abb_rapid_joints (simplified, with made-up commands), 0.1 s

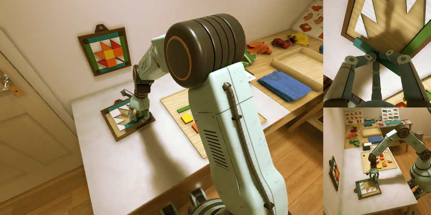R joints -5 29 98 18 46 73, 484 101 67, -3 23 -97, 14 -96 -23, 13, tips 0 -11 145, 16 6 146, -15 6 146. Torso joints 221. Base. Camera 45 177 664, 58 -27 -77, -43 -90 0
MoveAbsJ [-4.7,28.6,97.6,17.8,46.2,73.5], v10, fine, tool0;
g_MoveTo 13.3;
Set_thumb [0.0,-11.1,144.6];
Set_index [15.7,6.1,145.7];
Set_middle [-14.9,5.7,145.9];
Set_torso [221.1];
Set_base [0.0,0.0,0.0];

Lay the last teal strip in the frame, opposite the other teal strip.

MoveAbsJ [-7.1,30.9,97.1,18.9,44.3,74.2], v300, fine, tool0;
g_MoveTo 0.6;
Set_thumb [0.0,-10.9,144.5];
Set_index [9.2,5.0,142.9];
Set_middle [-8.2,4.7,143.1];
Set_base [-0.1,-0.1,0.0];
